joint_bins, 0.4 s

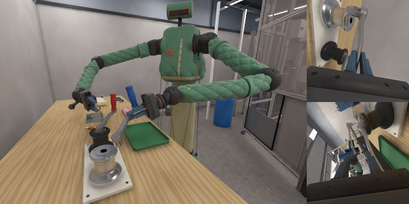R joints 68 50 -96 87 2 39 -15, 843 -172 189, 22 96 -16, -23 -11 -97, 42. L joints 52 45 -71 101 13 -21 -36, 893 107 201, 77 -56 -32, 27 -16 95, 12. Torso joints 825. Camera 1308 456 394, -84 -49 -25, -50 87 0

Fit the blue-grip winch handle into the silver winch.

128 128 128 128 128 128 128 97 96 110 164 107 102 180 129 0 128
